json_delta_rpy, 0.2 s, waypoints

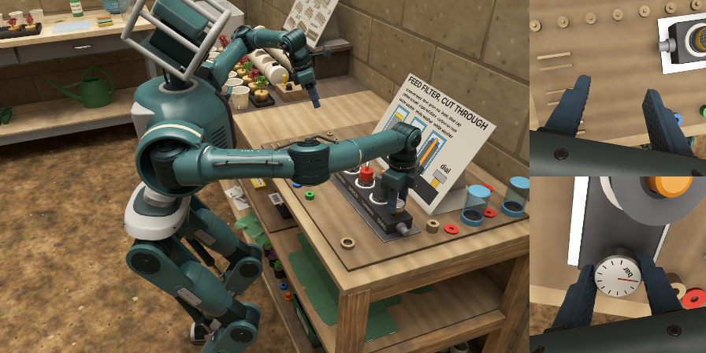R 603 -112 95, 3 -1 -100, 69 73 1, 41. L 406 272 234, 34 0 -94, 0 -100 0, 51. Base. Camera 306 -1074 834, -5 83 -55, 100 3 -4

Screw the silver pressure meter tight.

{"right": {"position": {"x": -0.3, "y": -0.5, "z": 0.0}, "rotation": {"roll": 0.3, "pitch": 0.4, "yaw": -30.5}, "grip": 0.32}, "left": {"position": {"x": -0.1, "y": 0.0, "z": 0.1}, "rotation": {"roll": 0.1, "pitch": -0.5, "yaw": 0.3}}}
